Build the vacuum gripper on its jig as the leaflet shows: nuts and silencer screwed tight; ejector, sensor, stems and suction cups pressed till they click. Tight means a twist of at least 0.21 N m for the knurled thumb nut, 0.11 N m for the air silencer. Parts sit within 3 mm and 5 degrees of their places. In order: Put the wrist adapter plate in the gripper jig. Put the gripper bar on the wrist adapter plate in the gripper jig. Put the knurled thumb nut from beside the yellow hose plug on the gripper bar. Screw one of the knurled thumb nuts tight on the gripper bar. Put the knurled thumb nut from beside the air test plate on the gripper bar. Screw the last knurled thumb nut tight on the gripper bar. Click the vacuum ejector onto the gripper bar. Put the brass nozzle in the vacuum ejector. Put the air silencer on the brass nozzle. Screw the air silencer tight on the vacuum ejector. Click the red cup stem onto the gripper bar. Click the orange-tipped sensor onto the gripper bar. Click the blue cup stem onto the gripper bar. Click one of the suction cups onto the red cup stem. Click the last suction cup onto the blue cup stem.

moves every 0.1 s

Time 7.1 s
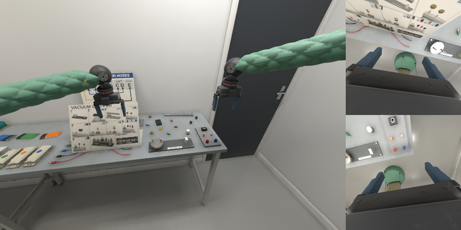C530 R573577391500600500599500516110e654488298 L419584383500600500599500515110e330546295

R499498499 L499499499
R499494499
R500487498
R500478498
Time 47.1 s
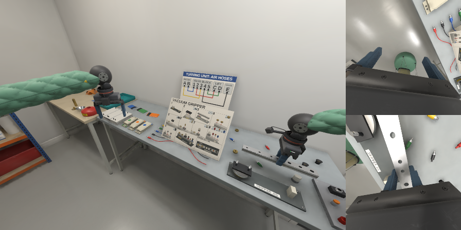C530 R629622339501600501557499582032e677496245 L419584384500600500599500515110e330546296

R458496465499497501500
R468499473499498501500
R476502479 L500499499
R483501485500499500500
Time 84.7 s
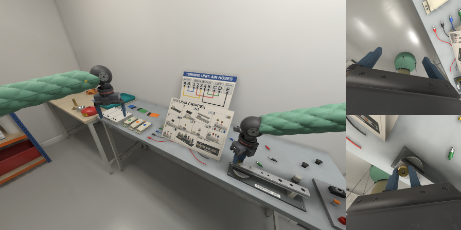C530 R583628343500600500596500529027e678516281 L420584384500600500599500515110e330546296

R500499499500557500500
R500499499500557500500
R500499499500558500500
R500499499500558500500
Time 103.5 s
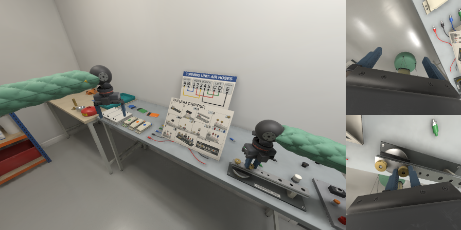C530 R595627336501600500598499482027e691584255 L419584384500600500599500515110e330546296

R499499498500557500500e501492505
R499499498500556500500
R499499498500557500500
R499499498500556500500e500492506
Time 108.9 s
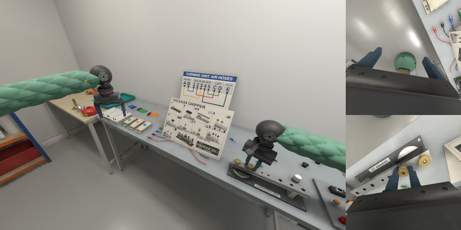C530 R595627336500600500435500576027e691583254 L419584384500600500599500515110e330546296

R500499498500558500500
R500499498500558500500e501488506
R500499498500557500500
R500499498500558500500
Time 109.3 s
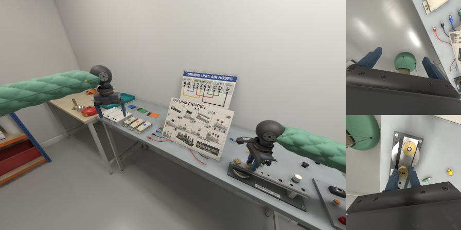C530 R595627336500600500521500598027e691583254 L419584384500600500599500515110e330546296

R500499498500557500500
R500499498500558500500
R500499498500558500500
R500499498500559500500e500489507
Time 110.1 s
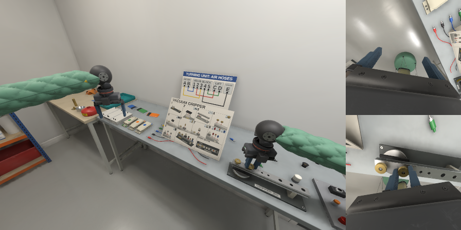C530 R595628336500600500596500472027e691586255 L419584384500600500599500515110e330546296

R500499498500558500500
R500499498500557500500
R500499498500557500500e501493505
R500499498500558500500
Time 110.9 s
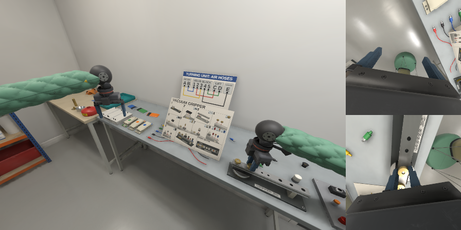C530 R595628336500600500478500402026e690589255 L419584384500600500599500515110e330546296

hold
hold
R500499498500499500510
R500499498500499500509
R500499498500494500500
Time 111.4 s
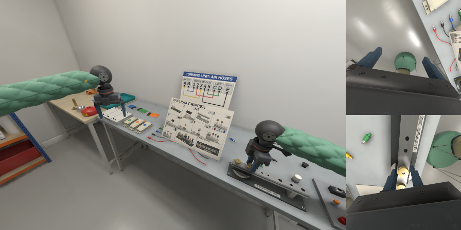C530 R595628336500600500477500403037e690590254 L419584384500600500599500515110e330546296

R500498498500476500500
R499498499500456500500
R499498499500444500500
R500498498500442500500e502483506
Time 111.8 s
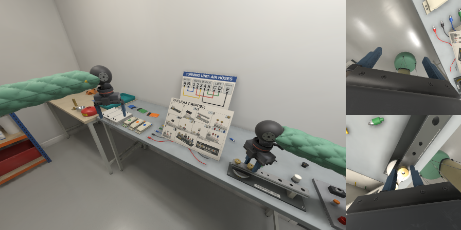C530 R595628336500600500529500404036e690588255 L419584384500600500599500515110e330546296

R500498498500443500500
R500498498500442500500
R499498499500443500500
R499499499500442500500
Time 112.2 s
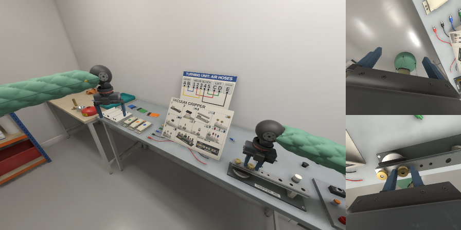C530 R595627336500600500590500456036e691586255 L419584384500600500599500515110e330546296

R500498499500444500500e502485505
R500498498500443500500
R500498498500443500500
R499499498500442500500
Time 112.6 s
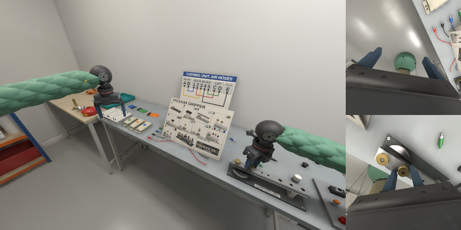C530 R595628336500600500594500535036e691585255 L419584384500600500599500515110e330546296

R500498499500442500500e502486505
R500498499500443500500
R500498499500442500500
R499498498500444500500
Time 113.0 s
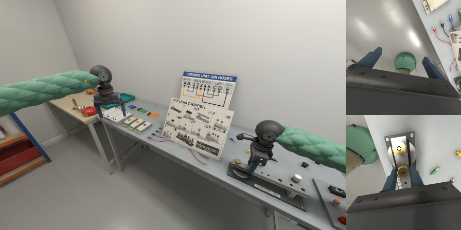C530 R595628336500600500538500593036e691584255 L419584384500600500599500515110e330546296

R499498498501444500500e501487505
R499498498501443500500
R500498499500442500500
R500498499500442500500
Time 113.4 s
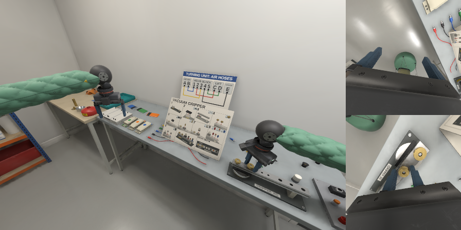C530 R595627336500600500459500591036e691583255 L419584384500600500599500515110e330546296

R500498499500443500500
R499498498500442500500
R499498499500443500500e502486506
R499499498500444500465
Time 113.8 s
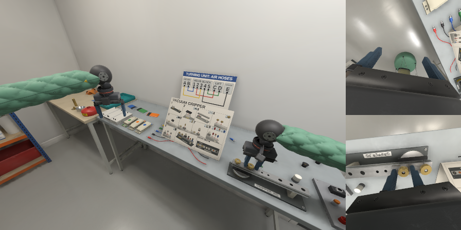C530 R595627336500600500409500542036e691582255 L419584384500600500599500515110e330546296

R500498498500461500500
R500498498500483500500
R500498499501513500500e501490504
R500499499501539500500
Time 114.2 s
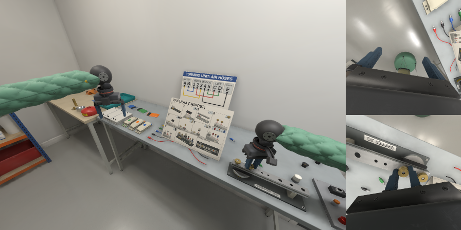C530 R595627336500600499400500499027e691582255 L419584384500600500599500515110e330546296

R500499499500554500500
R500499499500558500500
R500499499500559500500
R500499499500558500500e501491505
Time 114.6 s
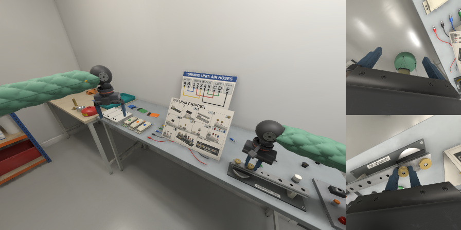C530 R595627336500600500426500567027e691583255 L419584384500600500599500515110e330546296

R500499499500557500500
R501499499500557500500
R501499498500557500500
R501499498500558499500e501490506
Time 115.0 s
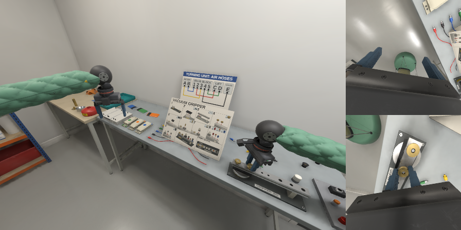C530 R595628336499600500498500600027e691584254 L419584384500600500599500515110e330546296

R501499498500558499500
R501499498500558500500
R501499498500557500500e501491505
R501499498500558500500
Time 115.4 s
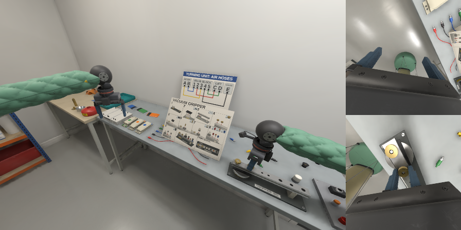C530 R595628336500600501578500562027e691585254 L420584384500600500599500515110e330546296

R501499497499557499500
R500499497499559500500
R500499497499558500500
R500499497500558500500e501491505
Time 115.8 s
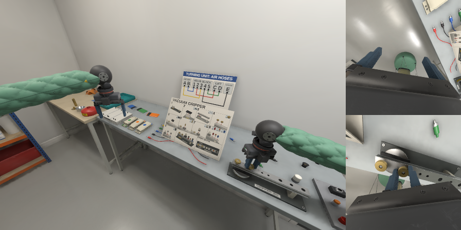C530 R595628336500600500599500485027e691586254 L419584384500600500599500515110e330546296

R500499497500558500500
R500499497500559500500
R500499497499558500500
R499499497499558500500
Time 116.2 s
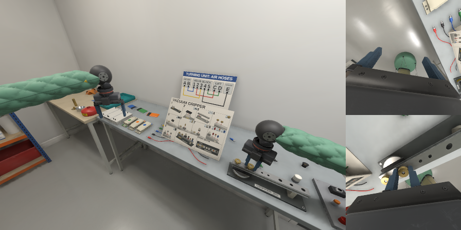C530 R595628336500600500557500418027e691587254 L419584384500600500599500515110e330546296

R499499497500557500500
R499499498500557500500e501493505
R499499498500544500500
R499499498500522500500
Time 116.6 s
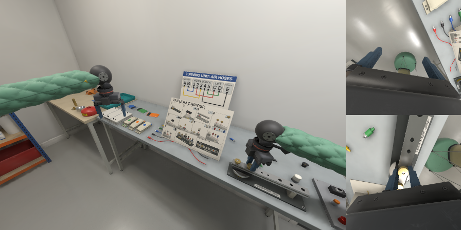C530 R595628336500600500486500401027e690589255 L419584384500600500599500515110e330546296

hold
hold
R500498499500500500500
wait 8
R500499498500499500510
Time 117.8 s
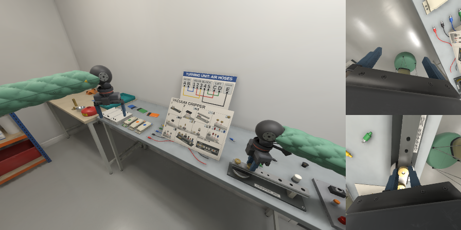C530 R595628336500600500480500402027e690589255 L419584384500600500599500515110e330546296

R499499498500494500509
R499499498500475500500
R499498498500455500500
R500498498500445500500
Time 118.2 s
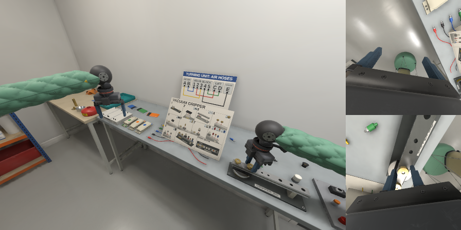C530 R595628336500600500513500401036e690588255 L419584384500600500599500515110e330546296

R500498498500443500500
R500499499500443500500e502483506
R500498499500442500500
R499498499500442500500
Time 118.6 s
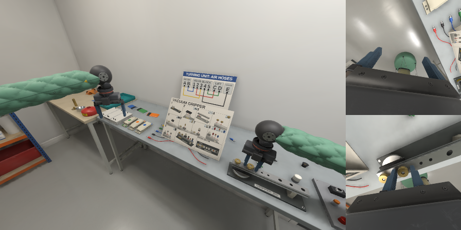C530 R595628336500600500581500441036e691586255 L419584384500600500599500515110e330546296

R499498498500442500500
R500498499500442500500e502484506
R500498499500443500500
R500498498500443500500
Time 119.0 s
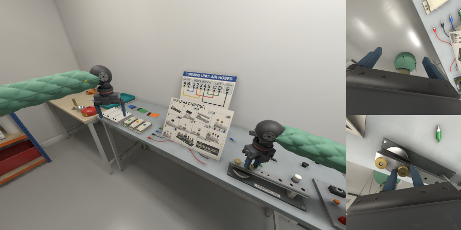C530 R595628336500600500598500518036e691585255 L419584384500600500599500515110e330546296

R499499498500442500500
R500499498500443500500e501487505
R500498499500443500500
R500498499500442500500
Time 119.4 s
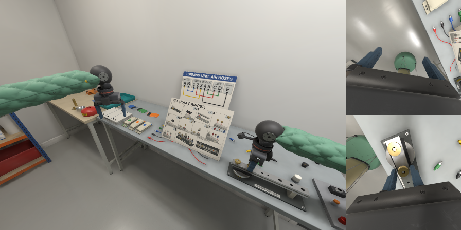C530 R595628336500600500553500585036e691584255 L419584384500600500599500515110e330546296

R499498499501443500500
R499498498501443500500e501487505
R499498498500442500500
R500499498500442500500
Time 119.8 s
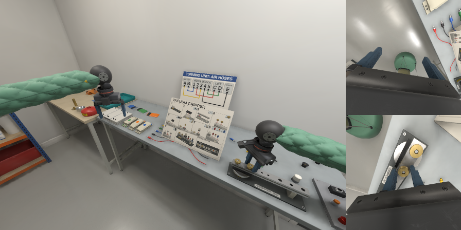C530 R595628336500600500475500597036e691583255 L419584384500600500599500515110e330546296

R500498499500443500500
R500498499500444500500
R499498499500442500500
R499499498500442500500e501488506
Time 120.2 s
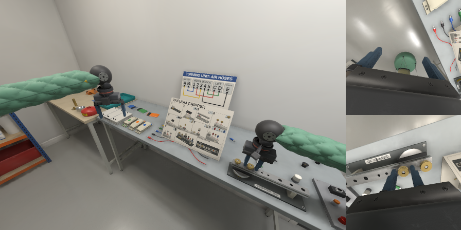C530 R595628336500600500418500557036e691582255 L419584384500600500599500515110e330546296

R500498498500445500464e501486506
R500498498500461500500
hold
R500499498501513500500
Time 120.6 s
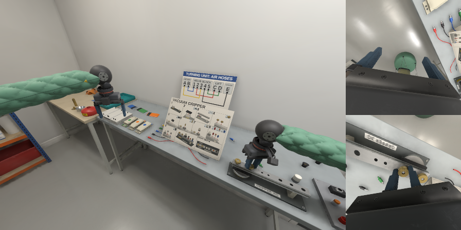C530 R595627336500600500400500495027e692581255 L419584384500600500599500515110e330546296

R500499498500540500500
R500499498500554500500e500493505
R500499499500558500500
R500499499500560500500
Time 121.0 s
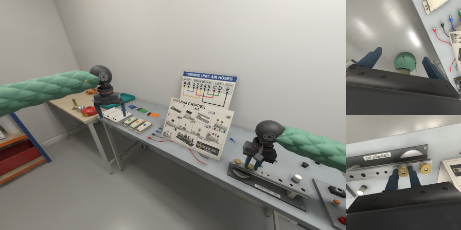C530 R595628336500600500417500556027e691583255 L419584384500600500599500515110e330546296

R500499498500560500500e500491506
R500499498500558500500
R500499498500558500500
R500499498500559500500
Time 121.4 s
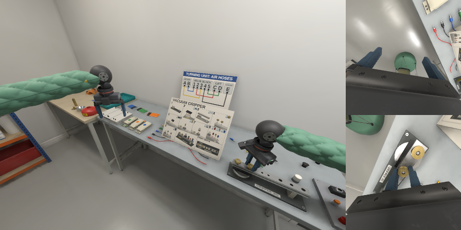C530 R595628336500600500487500599027e691583254 L419584384500600500599500515110e330546296

R500499498500558500500e501491505
R500499498500558500500
R500499498500559500500
R500499498500558500500
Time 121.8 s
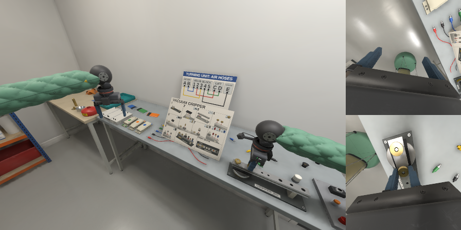C530 R595628336500600500556500583027e691584254 L419584384500600500599500515110e330546296

R500499498500559500500
R500499498500560500500e501489506
R500499498500560500500
R500499498500558500500
